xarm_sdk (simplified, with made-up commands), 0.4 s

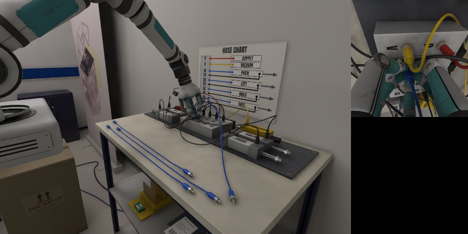R 717 41 72, 21 -26 -94, 58 -74 33, 6, tips 0 -15 143, 10 -3 145, 5 6 144, -5 7 143, -12 -2 145. Base. Camera 130 -552 324, 59 75 -30, 79 -62 -1
arm.set_servo_cartesian([717.3, 41.4, 72.3, 160.8, -0.1, 38.2])
arm.set_gripper_position(31)
arm.move_thumb(0.0, -15.2, 143.2)
arm.move_index(10.2, -3.4, 145.4)
arm.move_middle(5.4, 6.4, 144.4)
arm.move_ring(-5.4, 7.5, 143.4)
arm.move_little(-12.0, -2.3, 144.9)
base.move(0.0, 0.0, 0.0)

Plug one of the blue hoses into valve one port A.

arm.set_servo_cartesian([715.2, 40.7, 59.3, 161.1, 0.2, 38.2])
arm.set_gripper_position(66)
arm.move_thumb(0.0, 1.9, 132.2)
arm.move_index(-21.2, 7.0, 119.0)
arm.move_middle(-12.7, -17.7, 119.5)
arm.move_ring(11.0, -15.6, 120.9)
arm.move_little(18.9, 6.0, 119.7)
base.move(0.1, 0.0, 0.0)
